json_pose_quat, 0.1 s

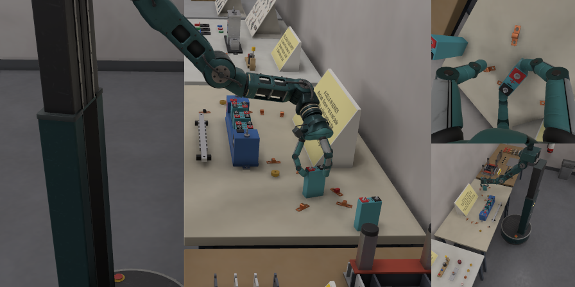R 606 10 93, 18 -36 -91, -41 82 -40, 67, tips 0 -40 153, 37 21 153, -37 21 153. Base. Camera 495 -1419 856, -12 89 -44, 99 15 3
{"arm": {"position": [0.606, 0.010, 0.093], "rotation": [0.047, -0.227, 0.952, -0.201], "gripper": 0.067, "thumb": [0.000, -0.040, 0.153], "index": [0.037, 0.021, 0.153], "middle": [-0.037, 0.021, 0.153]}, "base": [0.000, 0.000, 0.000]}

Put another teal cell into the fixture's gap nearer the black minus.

{"arm": {"gripper": 0.048, "thumb": [0.000, -0.029, 0.153], "index": [0.026, 0.015, 0.153], "middle": [-0.030, 0.017, 0.152]}}
